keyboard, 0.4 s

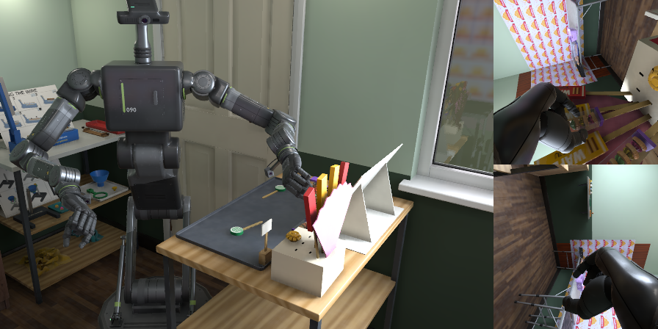R -468 656 1116, -15 67 -73, 93 -15 -33, 22, tips 15 21 125, 15 73 126, 6 43 74, -10 40 66, -21 39 60. L 196 534 1178, 74 49 -47, 52 4 85, 13, tips 16 -26 124, 16 -65 125, 6 -44 69, -10 -41 62, -22 -40 56. Base. Camera 789, 1 35 94, 100 -2 0

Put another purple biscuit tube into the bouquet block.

R> x1 L> a1 f4 w1 x13
